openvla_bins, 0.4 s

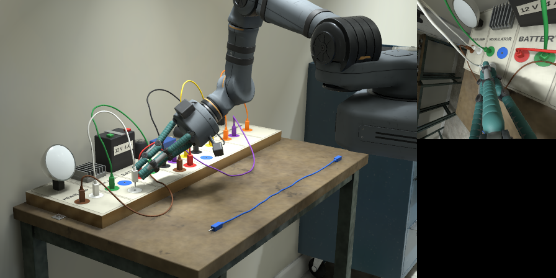R -152 73 1506, -73 65 -19, -33 -10 94, 14. Base. Camera 585, 1 -96 -29

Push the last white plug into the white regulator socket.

128 129 129 128 128 128 1 128 128 128
